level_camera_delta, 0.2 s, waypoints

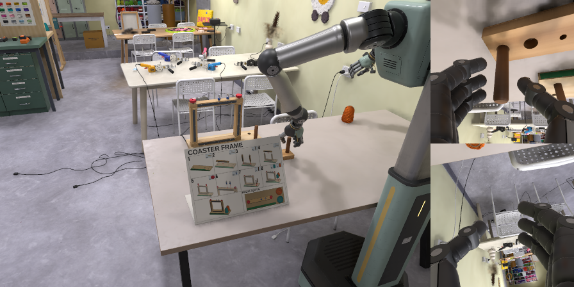R 886 516 1821, -25 82 51, -96 -13 -27, 39, tips 0 -29 145, 23 28 146, 0 28 147, -23 28 146. L 400 749 1359, 3 87 50, -100 0 7, 38, tips 0 29 145, 23 -28 146, 0 -28 146, -23 -28 146. Base. Camera 1594, 0 49 87, 100 -1 0

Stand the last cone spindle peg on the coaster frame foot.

R500501501500500500501t500501500i500500500m500500500r500500500 L501522513500500500495t500495500i500503500m500503500r500503500 B500500500
